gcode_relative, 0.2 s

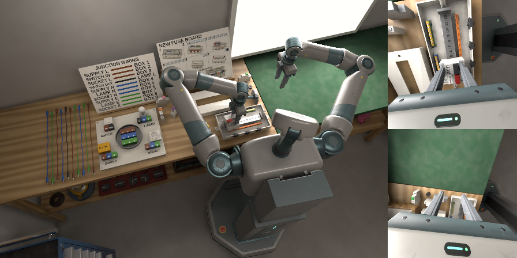R 523 -214 212, 0 0 -100, -100 -7 0, 56. L 418 50 84, 0 0 -100, -100 -7 0, 44. Base. Camera -301 381 1408, 46 -6 -88, -18 -98 -3

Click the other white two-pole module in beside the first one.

T1 G91 G1 X-0.5 Y0.0 Z0.3
T2 G91 G1 X-0.2 Y0.7 Z-8.5 A0.0 B0.0 C0.0 S34.2
